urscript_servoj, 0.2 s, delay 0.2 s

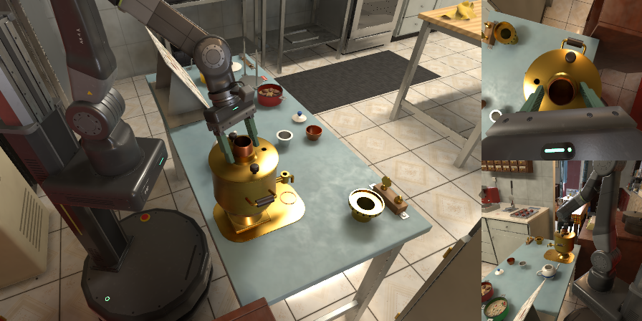R joints -4 17 112 -23 38 58, 470 -86 250, 28 -22 -93, -61 -79 0, 72. Torso joints 435. Camera 567 -629 722, -14 72 -68, 99 15 -4
servoj([-0.0690, 0.2926, 1.9508, -0.4078, 0.6577, 1.0202])
rq_move(89)
set_torso([0.435])

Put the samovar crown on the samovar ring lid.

servoj([-0.0977, 0.2079, 1.9046, -0.3595, 0.7864, 0.9744])
